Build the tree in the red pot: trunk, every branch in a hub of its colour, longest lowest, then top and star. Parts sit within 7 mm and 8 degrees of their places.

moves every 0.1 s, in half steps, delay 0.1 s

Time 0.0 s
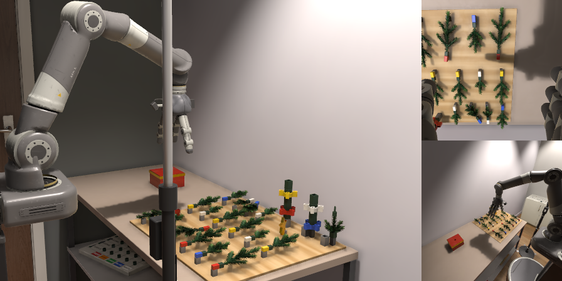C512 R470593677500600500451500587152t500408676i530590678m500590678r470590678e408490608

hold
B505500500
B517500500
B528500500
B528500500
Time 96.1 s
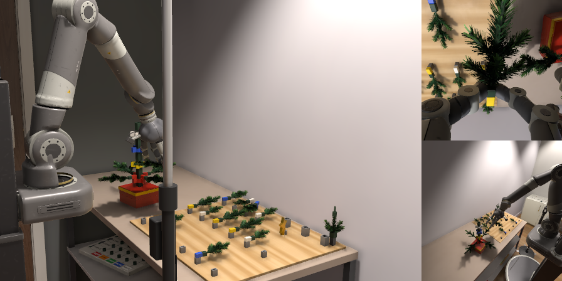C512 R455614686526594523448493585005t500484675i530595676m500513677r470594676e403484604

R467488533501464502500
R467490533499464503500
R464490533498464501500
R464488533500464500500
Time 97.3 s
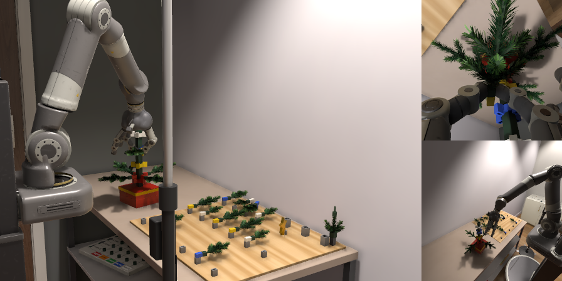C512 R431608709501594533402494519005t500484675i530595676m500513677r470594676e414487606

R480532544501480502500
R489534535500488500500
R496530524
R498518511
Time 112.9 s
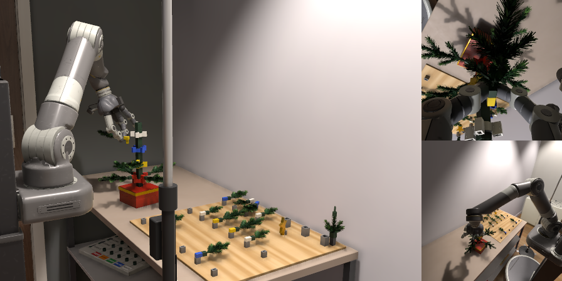C512 R409602740536593499527490596005t500486675i530598676m500514677r470594676e398503649

R511530469500472500500
R516540473501474502500
R522546479501480502500
R525544487500490500500
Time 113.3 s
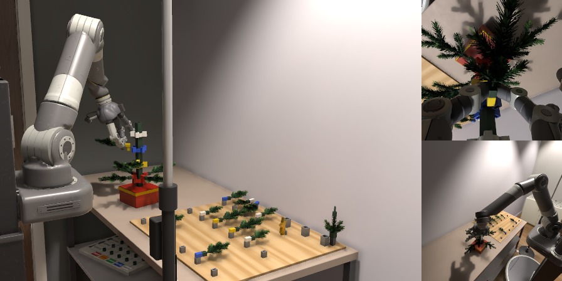C512 R411609734535593507505490599005t500485675i530598676m500514677r470594676e401499642

R520534494500496500500
R511518498
R504504500
hold
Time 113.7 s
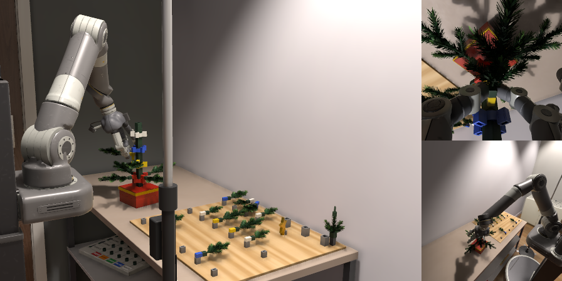C512 R415616732535593509500490600005t500485675i530598676m500514677r470594676e403500642

hold
R500506500499500503500
R500512500
R500516500499500503500
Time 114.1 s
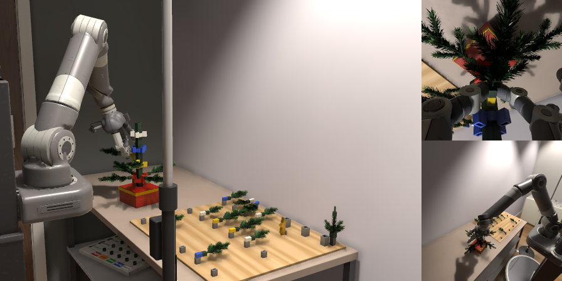C512 R415617732534594509500490600005t500485675i530598676m500514677r470594676e404500643

R500518500
R502518499500500504500
R502518499502500506500
R502510499
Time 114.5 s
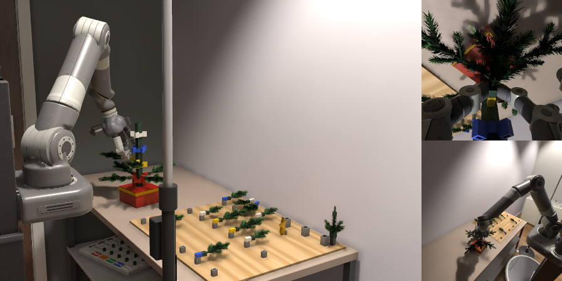C512 R415621732532594509500491600005t500485675i530598676m500514677r470594676e405501644

R500504500
hold
hold
R500498500t500514494m500476489
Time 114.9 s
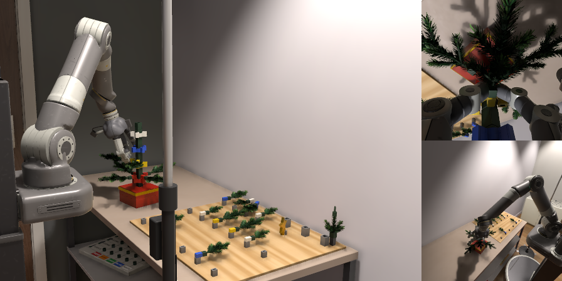C512 R415622732530595509500490600005t500486675i530598676m500514677r470594676e406502644

Rt500505498m500491497
Rt500499500m500501500
Rt500498500m500502500
Rt500497500m500503500
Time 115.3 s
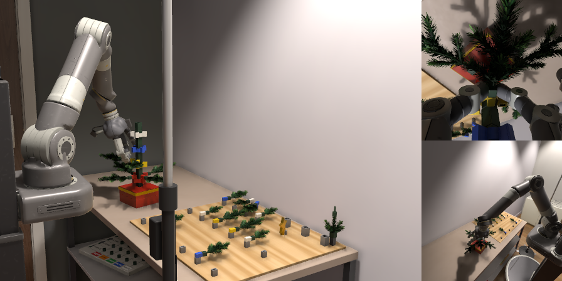C512 R415622732530595509500490600008t500484676i530597676m500515678r470594676e406502644

Rt500496500m500503500
Rt500491500i500513492m500507500r500514493
Rt500493500i500520487m500506500r500517491
Ri500520487m500504500r500517490
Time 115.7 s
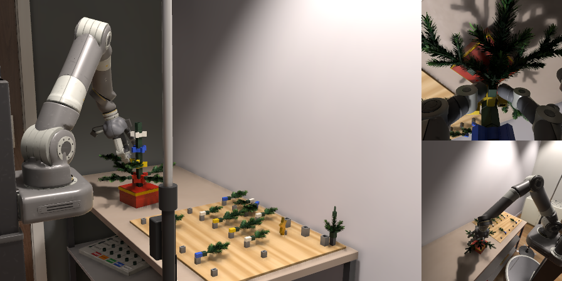C512 R415622732530595509500490600016t500480676i530600674m500519678r470597675e406502644

Ri500515489r500516489
Rt500499500i500509493r500514490
R499496498i500506495r500511492
R486484500
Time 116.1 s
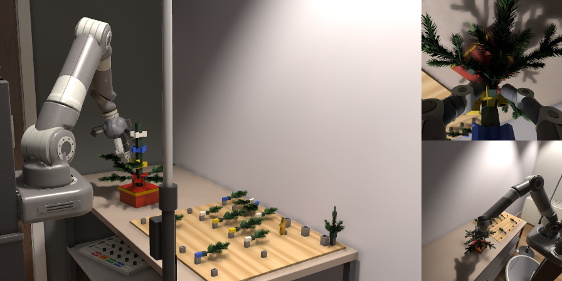C512 R415622732530595509500490600025t500475676i530621660m500523678r470619662e406502644

R471470500r500502498
R454446499500502500500
R447426496500506500500
R459412488499516498500r500503497
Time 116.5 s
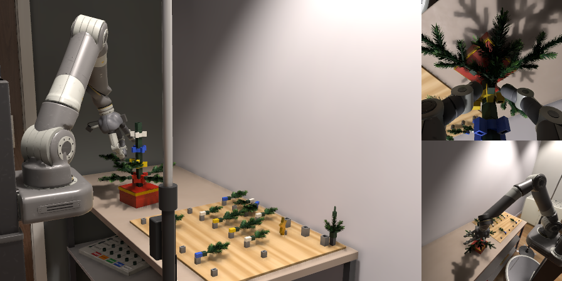C512 R409615732530595509501490599025t500475676i530624657m500523678r470622659e403499642

R480406480499524498500e482478469
R506410472497530499500
R529418467497536499500
R543430467499538498500
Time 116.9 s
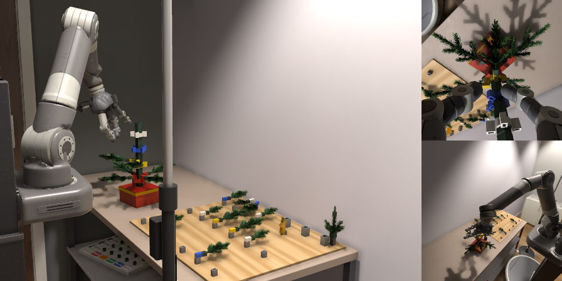C512 R404595728532595504517490598025t500475676i530624657m500523678r470622659e398494634

R552440466499538498500
R560446464497538499500
R561452465497536499500
R559460467497536499500
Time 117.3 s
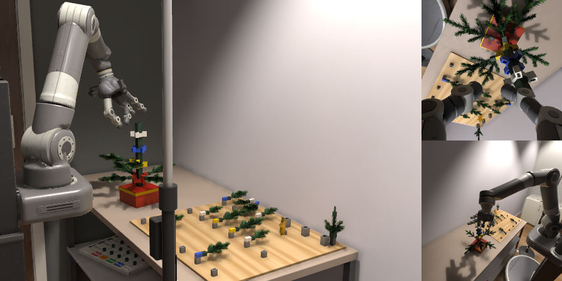C512 R415581720532594494544490589025t500475676i530624657m500523678r470622659e398491628

R559466467499538498500
R558472465499536498500
R558476465496536498500
R558484465496536498500
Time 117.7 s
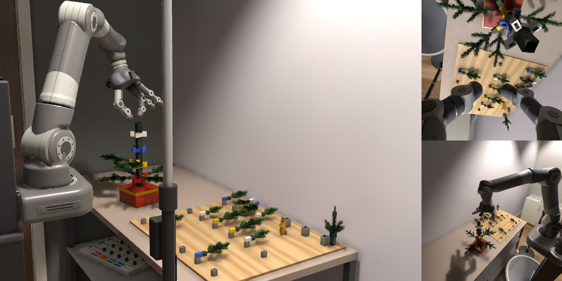C512 R428573712530594485568490573025t500475676i530624657m500523678r470622659e399490626

R559490467497536499500
R558496465497536499500
R558502465499536498500
R559508467499536498500
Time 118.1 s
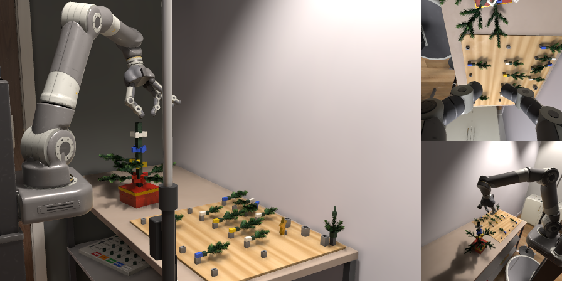C512 R441570704524594475586491551025t500475676i530624657m500523678r470622659e403490626

R558512465497536499500
R558520465497536499500
R558526465500536500500
R560530464500536500500
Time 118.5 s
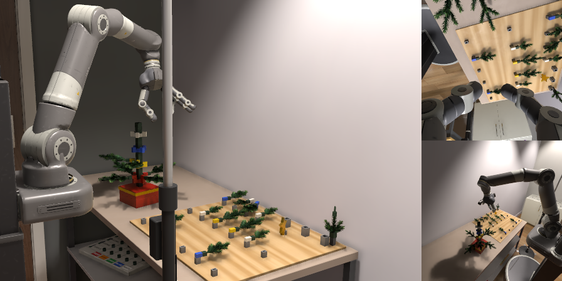C512 R454573696517593468596491525025t500475676i530624657m500523678r470622659e408492627

R560536464497536499500
R559544467497536499500
R559550467500536500500
R560554464500536500500
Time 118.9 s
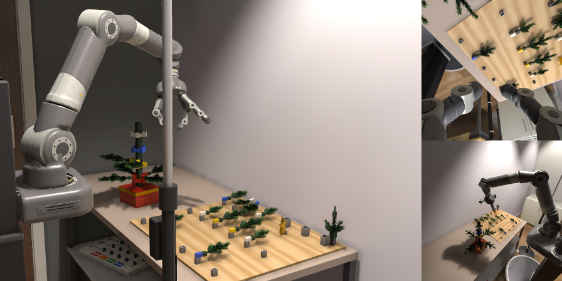C512 R467581688507593464600491497025t500475676i530624657m500523678r470622659e415496630

R559558462500534500500
R558566465499534498500
R558570465499536498500
R558576465498536501500
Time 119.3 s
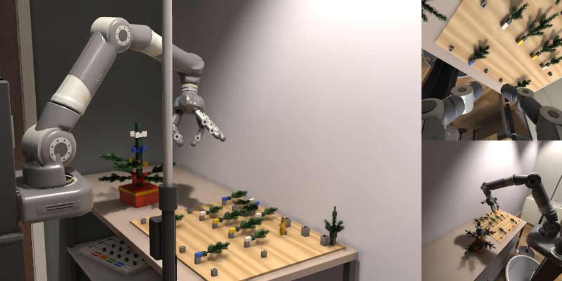C512 R480595680497593463595491469025t500475676i530624657m500523678r470622659e424501632

R558580465500534500500
R555584464500534500500e559544503
R554584465500532500500
R553584468500530500500
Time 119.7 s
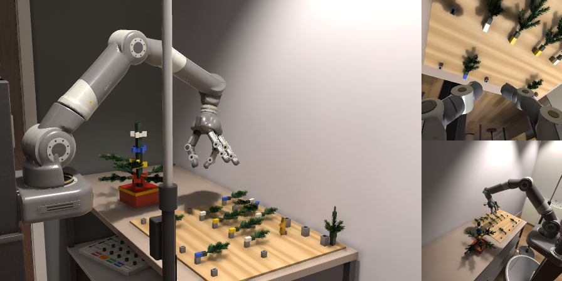C512 R493613672485592464583491444025t500475676i530624657m500523678r470622659e437511635

R547582470500530500500
R544582472502528499500
R540582474502524499500
R535582477502520499500
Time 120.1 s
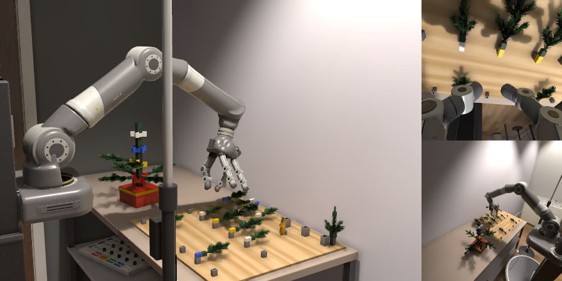C512 R504632666477592468567492427025t500475676i530624657m500523678r470622659e449523636

R527578483499516498500
R517562489499510498500
R506542498502504499500
R500520500
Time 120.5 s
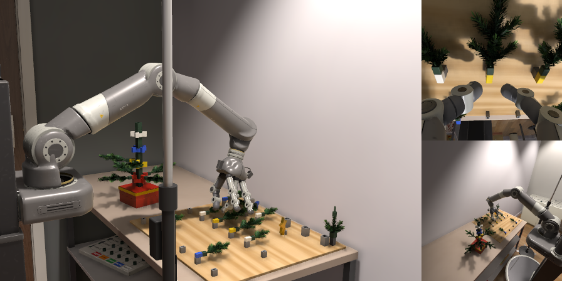C512 R510649662472591470558491419025t500475676i530624657m500523678r470622659e457535637

R499506498
R500500500
hold
R500502500
R500514500
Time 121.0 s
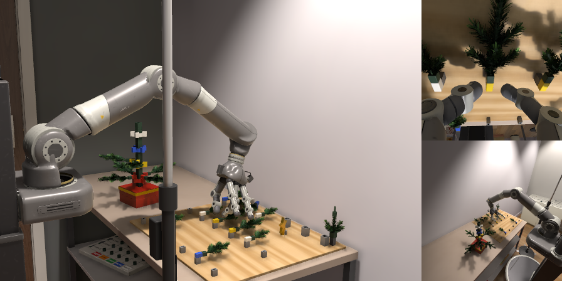C512 R510651662473592471557491418025t500475676i530624657m500523678r470622659e458536637

R499526498t500504500m500496500r500503498
R499528498t500505500m500495500
R500524500t500505500m500495500
R500514500t500505500m500495500
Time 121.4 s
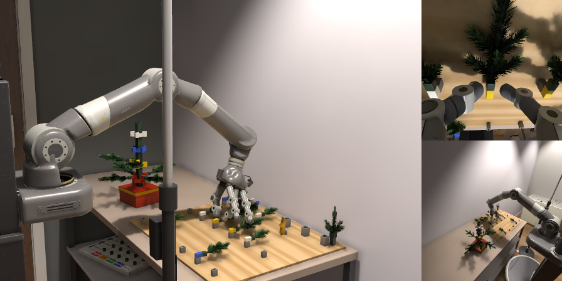C512 R510656662473592471557491419020t500477676i530624657m500521678r470623658e459539637

Rt500505500m500495500
R500502500501500502500t500505500i500499501m500495500
R500502500t500505500m500495500
Rt500501499m500498499
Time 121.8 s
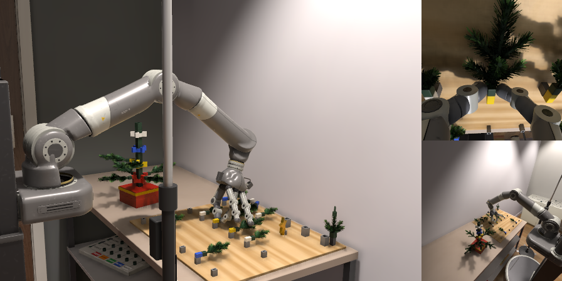C512 R510658662473592471557491418010t500482676i530626656m500515678r470625657e459540638

R500498500t500507497i500496503m500487495r500497503
R500486500t500515493i500493506m500476488r500493506
R500468500t500520490i500493506m500469483r500493506
R500448500i500492506m500471484r500492506e495472484
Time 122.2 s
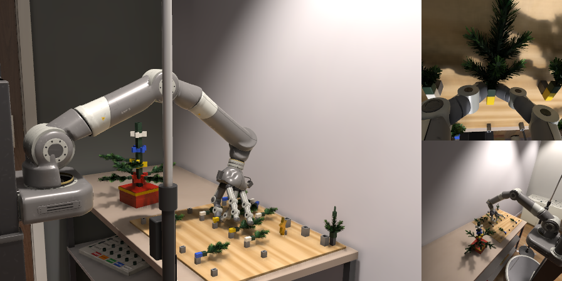C512 R510655662473592471557491418006t500484675i530622659m500513678r470620661e459539638

R502438499t500515494i500492506m500477490r500492506
R502444499t500509497i500492506m500486494r500492506
R500458500t500508497i500492505r500492505
R500478500i500492505m500486494r500492505
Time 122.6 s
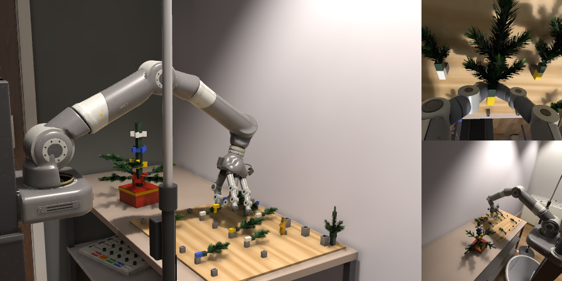C512 R510643662473592472557492418006t500484675i530613666m500513678r470611667e457533635

Ri500492505r500492505
R500500500i500492505r500492505
Ri500492505r500492504
R499498503i500491504r500495502
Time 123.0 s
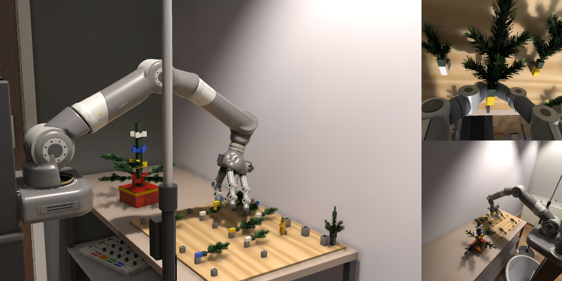C512 R510642662472592471557492418006t500484675i530603672m500513678r470602673e456531635

R492494517500494500500
R483488537500488500500i500495502r500496501
R473480565502480499500
R463474586502474499500
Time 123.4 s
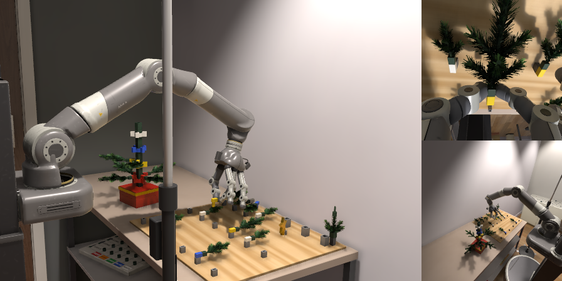C512 R508640668474592470562492422006t500484675i530595676m500513678r470596675e454531637

R457470592501470497500
R452470592501470497500
R453470590502472499500
R450472589500472500500
